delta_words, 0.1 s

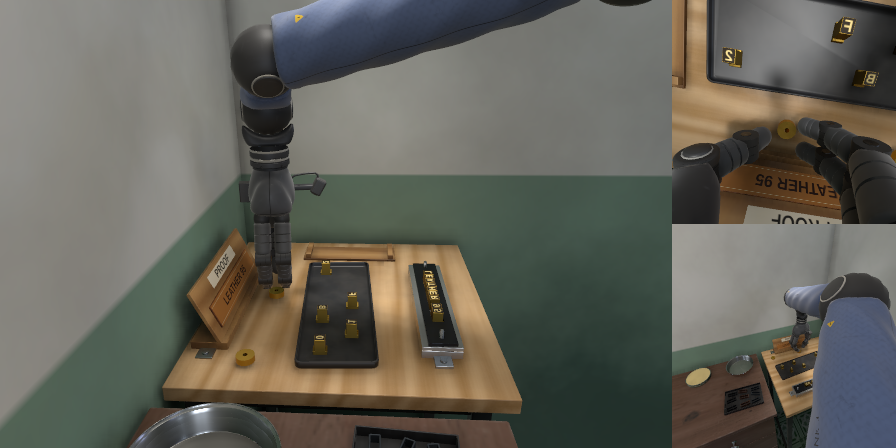R -104 358 711, 0 100 0, 7 0 -100, 28, tips 0 -26 177, 15 25 178, -15 25 178. Base. Camera 406, -1 36 93, 100 1 0

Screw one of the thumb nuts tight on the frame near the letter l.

R down 3 near 1 open 1t500500500i500500501m500500500 B500500500
